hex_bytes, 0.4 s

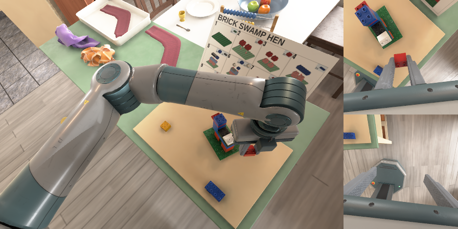R 153 404 -212, 0 100 0, 57 0 -82, 128. L 147 559 177, 0 100 0, 100 0 2, 31. Camera 1532, -13 86 49, 99 15 0

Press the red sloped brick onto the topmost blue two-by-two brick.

7FF7FC7FF800800800000BEE6116E780C80550DFF6
